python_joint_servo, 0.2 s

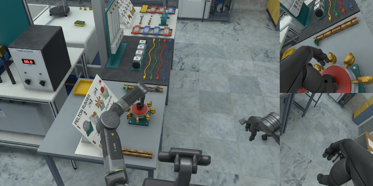R joints 139 71 -97 115 90 -87 43, 441 -325 254, 0 0 -100, 100 -1 0, 43, tips 15 18 125, 23 75 126, 7 76 126, -10 40 66, -21 39 59. L joints 116 25 -118 55 87 -60 53, 722 254 122, 0 0 -100, -94 -34 0, 55, tips 19 -11 125, 24 -81 125, 7 -80 126, -9 -40 66, -22 -39 59. Torso joints 218. Base. Camera -401 53 1210, 74 13 -66, 16 -99 -2
right.servo_j([2.420, 1.248, -1.698, 2.003, 1.573, -1.520, 0.757])
right.gripper.move(0.043)
right.move_thumb(0.015, 0.018, 0.125)
right.move_index(0.023, 0.075, 0.126)
right.move_middle(0.007, 0.076, 0.126)
right.move_ring(-0.010, 0.040, 0.066)
right.move_little(-0.021, 0.039, 0.059)
left.servo_j([2.030, 0.440, -2.059, 0.965, 1.517, -1.048, 0.932])
left.gripper.move(0.055)
left.move_thumb(0.019, -0.011, 0.125)
left.move_index(0.024, -0.081, 0.125)
left.move_middle(0.007, -0.080, 0.126)
left.move_ring(-0.009, -0.040, 0.066)
left.move_little(-0.022, -0.039, 0.059)
torso.move(0.218)
base.move(0.000, 0.000, 0.000)

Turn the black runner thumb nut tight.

right.servo_j([2.421, 1.246, -1.697, 2.004, 1.573, -1.520, 0.759])
left.servo_j([2.052, 0.529, -2.061, 1.053, 1.486, -1.041, 0.935])
left.gripper.move(0.052)
left.move_thumb(0.015, -0.013, 0.124)
left.move_middle(0.007, -0.081, 0.126)
left.move_ring(-0.010, -0.040, 0.065)
